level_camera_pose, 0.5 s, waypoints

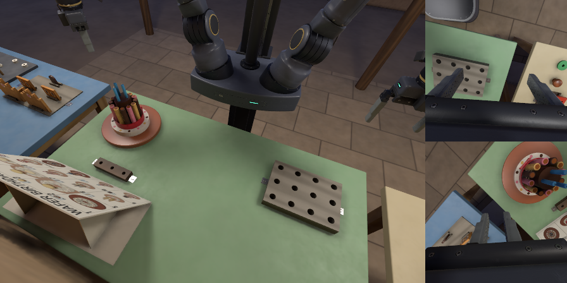R -419 372 715, 0 100 0, 45 0 -89, 24. L 502 394 395, 0 100 0, 96 0 -28, 110. Base. Camera 659, 2 78 62, 100 -3 0
R395593429500600500545500411024 L626599349500600500596500472110 B500500500

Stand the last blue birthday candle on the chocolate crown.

R387593437500600500545500411024
